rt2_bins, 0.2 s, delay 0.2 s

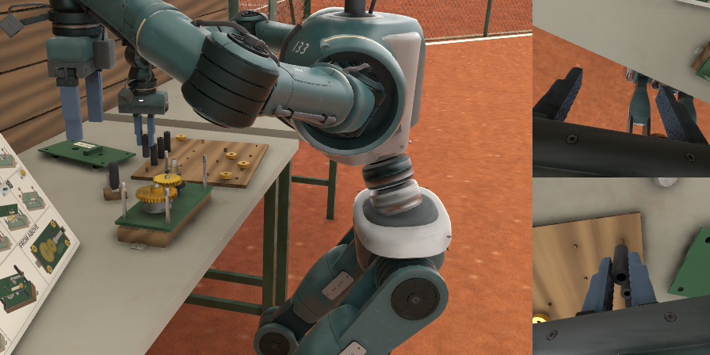R 495 -303 93, 0 -1 -100, 100 -1 0, 17. L 417 322 317, 0 0 -100, 0 -100 0, 80. Base. Camera 118 1154 559, 5 -93 -35, -100 -6 2

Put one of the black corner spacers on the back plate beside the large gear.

0 121 148 156 128 128 128 255 128 128 128 128 128 128 70 128 128 128
